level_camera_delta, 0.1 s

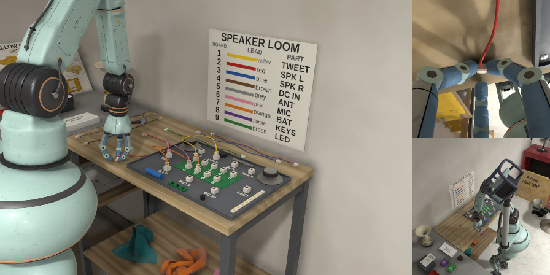R -289 587 1207, -7 100 -4, 3 -4 -100, 19, tips 0 -14 146, 13 8 146, -21 12 146. Base. Camera 603, 1 39 92, 100 -2 0

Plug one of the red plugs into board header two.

R500500500500500500482t500520492i484490490m500500500 B500500500
